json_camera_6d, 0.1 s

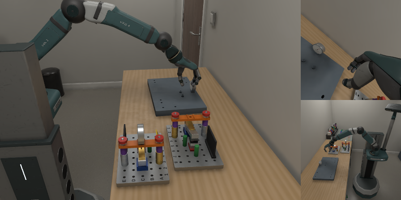R 172 -78 1090, 4 86 50, 100 -6 2, 31, tips 15 24 124, 21 69 125, 4 71 125. Base. Camera 596, -2 -89 -46
{"arm": {"position": [0.172, -0.078, 1.090], "rotation": [-0.050, -0.503, 0.863, 0.998, -0.059, 0.023], "gripper": 0.031, "thumb": [0.015, 0.024, 0.124], "index": [0.021, 0.069, 0.125], "middle": [0.004, 0.071, 0.125]}, "base": [0.000, 0.000, 0.000]}

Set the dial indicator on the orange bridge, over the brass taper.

{"arm": {"position": [0.189, -0.102, 1.137], "rotation": [-0.077, -0.533, 0.843, 0.996, -0.081, 0.040], "gripper": 0.031, "thumb": [0.015, 0.023, 0.124], "index": [0.021, 0.070, 0.125], "middle": [0.004, 0.070, 0.125]}, "base": [0.000, 0.000, 0.000]}
